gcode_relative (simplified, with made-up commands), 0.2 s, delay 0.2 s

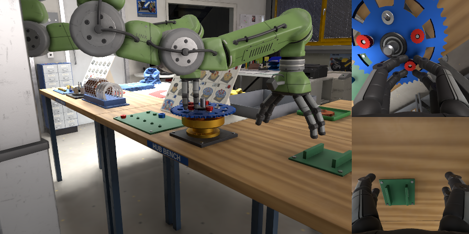R 459 -402 961, 0 -1 -100, 16 99 0, 126, tips 19 -81 143, 18 80 143, -18 81 143, -18 -81 143. L 465 -57 978, 0 0 -100, -79 -62 0, 10, tips 18 13 147, 18 -12 147, -18 -13 147, -18 12 147. Base. Camera -272 -695 1183, 70 67 -25, 69 -72 -3

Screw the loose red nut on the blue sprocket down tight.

T2 G91 G1 X0.2 Y0.3 Z-1.6 A0.1 B0.1 C13.7 S0.0
T2 M100 (thumb) 0.0 -3.1 0.1
T2 M100 (index) 0.0 3.1 0.1
T2 M100 (middle) 0.0 2.1 0.1
T2 M100 (ring) 0.0 -1.9 0.1
